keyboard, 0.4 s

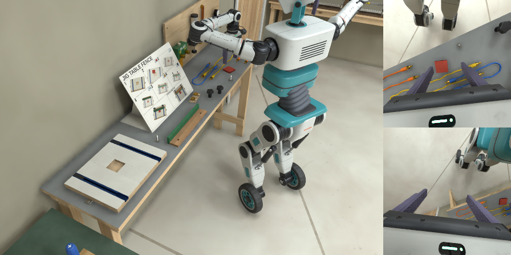R 689 673 1897, 0 100 -1, -86 0 -51, 128. L 228 866 1699, 0 100 0, -68 0 -73, 90. Base. Camera 965, 0 63 77, 100 0 0

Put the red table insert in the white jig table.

R> a1 L> a1 r1 B 20 0 -2.7
